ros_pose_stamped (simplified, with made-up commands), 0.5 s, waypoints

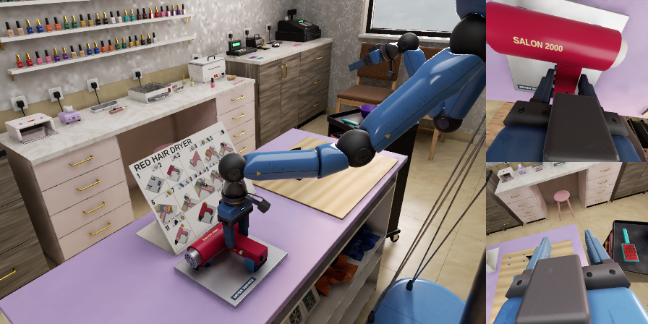R 552 -257 385, 88 -8 -47, -9 -100 0, 68. L 491 623 80, 1 0 -100, 0 -100 0, 49. Base. Camera -45 1216 730, 57 -68 -46, -77 -63 -4
right_pose: {position: {x: 0.5524, y: -0.2570, z: 0.3850}, orientation: {x: 0.857, y: -0.040, z: 0.514, w: 0.023}}
right_gripper: {position: 0.0677}
left_pose: {position: {x: 0.4913, y: 0.6231, z: 0.0797}, orientation: {x: 1.000, y: 0.000, z: 0.003, w: 0.000}}
left_gripper: {position: 0.0492}
base: {forward: 0.0000, left: 0.0000, turn_left: 0.000}

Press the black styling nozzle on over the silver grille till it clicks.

right_pose: {position: {x: 0.5526, y: -0.2568, z: 0.3848}, orientation: {x: 0.857, y: -0.040, z: 0.514, w: 0.023}}
left_pose: {position: {x: 0.4933, y: 0.6178, z: 0.0936}, orientation: {x: 1.000, y: 0.009, z: 0.005, w: 0.000}}
left_gripper: {position: 0.0682}
base: {forward: 0.0000, left: 0.0001, turn_left: 0.000}
